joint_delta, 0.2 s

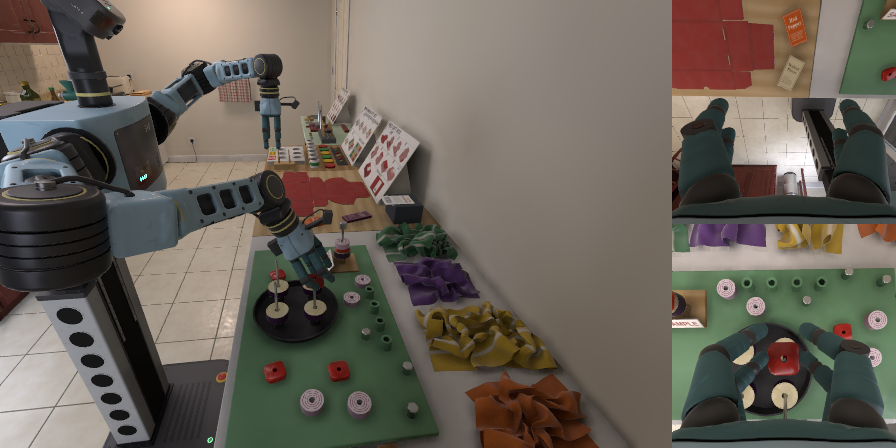R joints 103 64 -112 122 -119 64 -23, 510 -236 1019, 50 0 -87, -1 -100 0, 32, tips 19 -24 131, 19 24 131, -19 26 131, -19 -26 131. L joints 142 69 -123 114 112 -98 131, 402 304 1170, 0 0 -100, 0 -100 0, 112, tips 19 66 131, 19 -66 131, -19 -66 131, -19 66 131. Torso joints 763. Base. Camera 455 -787 1444, 13 87 -48, 99 -14 2

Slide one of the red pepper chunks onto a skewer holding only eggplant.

R472488469487451463529501t500500500i500500500m500488497r500513497 L499500499501499501500500 T501 B500500500
